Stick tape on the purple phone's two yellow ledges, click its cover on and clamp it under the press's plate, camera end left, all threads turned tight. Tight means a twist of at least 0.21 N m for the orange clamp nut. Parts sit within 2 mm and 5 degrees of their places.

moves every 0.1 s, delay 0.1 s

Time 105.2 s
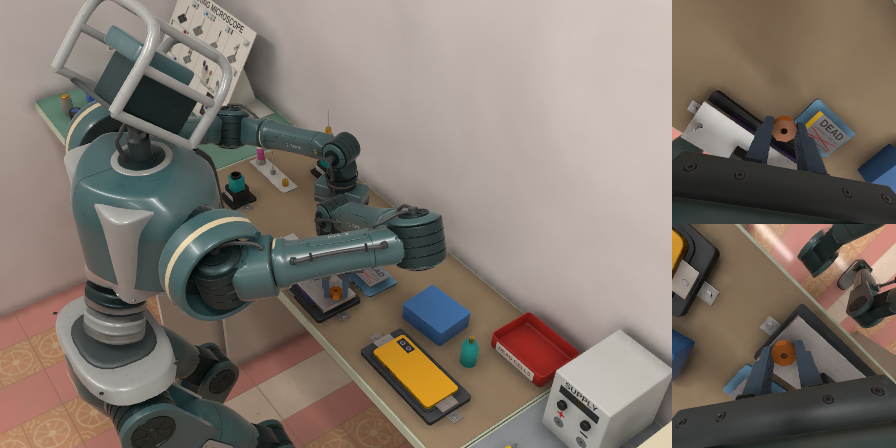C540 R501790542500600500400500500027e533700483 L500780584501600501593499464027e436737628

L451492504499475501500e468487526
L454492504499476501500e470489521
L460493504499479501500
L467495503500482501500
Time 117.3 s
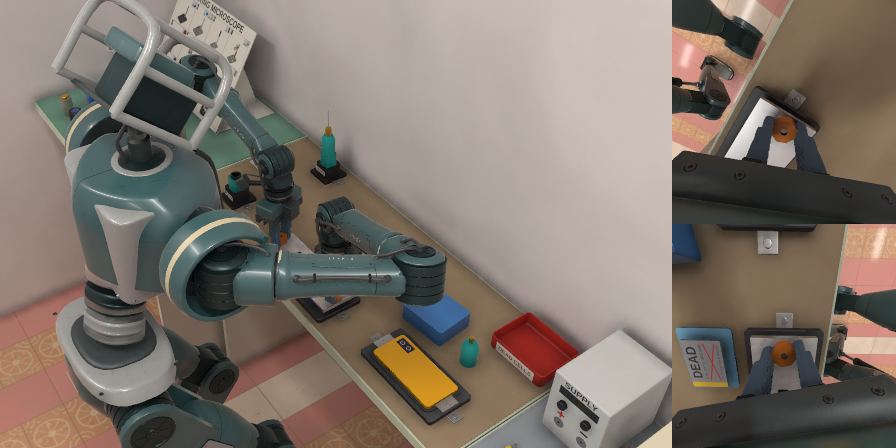C540 R501791542500600499433499425027e534715478 L471791586500600500558500581027e422717641

hold
R499500500501501499511 L500501500500499500511
hold
hold
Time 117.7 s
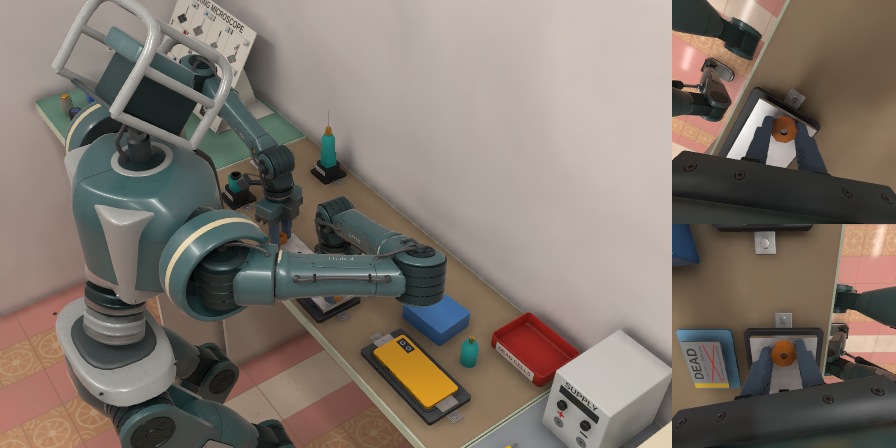C540 R500791542500600500433500426038e534715478 L471791586500600499558500581037e422717641

R501500500500500500500 L500500501
R501500500500496500500 L500500501501496500500
R500500500500476500500 L500500500501477500500
R500500500500455500500 L500500499500455500500e501502499
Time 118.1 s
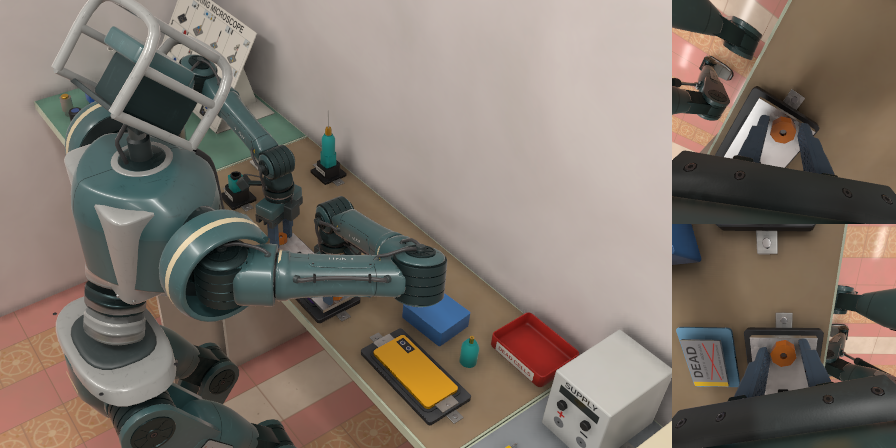C540 R501791542500600500444500417038e534715478 L471791587500600501546499589038e422717641

R500500500500445500500 L500500500500444500500
R500500500500443500500e500491503 L500499500500443500500
R500500500499442500500 L500500500500443500500
R500500500499442500500 L500500500500442500500
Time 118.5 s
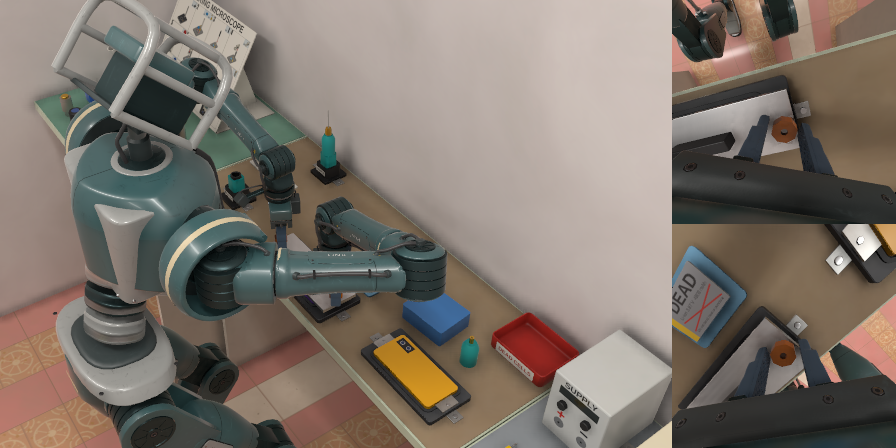C540 R501791542500600500523500403038e534712479 L470791586500600500467500594038e422720641

R500500500500442500500 L500500500500442499500
R500500500500443500500e500494501 L500500500500442499500
R500500500500443500500 L500500500500442500500
R500500501500442500500 L500500500500443500500
